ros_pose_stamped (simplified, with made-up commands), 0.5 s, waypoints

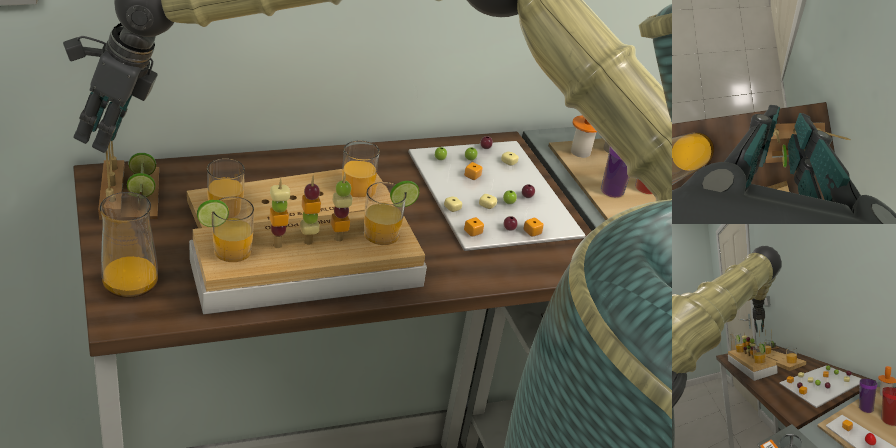R 920 235 147, 27 26 -93, 69 -73 0, 24. Base. Camera -300 770 955, 62 -51 -59, -60 -80 7
pose: {position: {x: 0.9204, y: 0.2353, z: 0.1473}, orientation: {x: -0.912, y: -0.363, z: -0.176, w: 0.070}}
gripper: {position: 0.0241}
base: {forward: 0.0000, left: 0.0000, turn_left: 0.000}

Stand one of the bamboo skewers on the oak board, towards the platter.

pose: {position: {x: 0.9199, y: 0.2360, z: 0.1242}, orientation: {x: -0.913, y: -0.363, z: -0.175, w: 0.070}}
base: {forward: -0.0001, left: 0.0000, turn_left: 0.000}
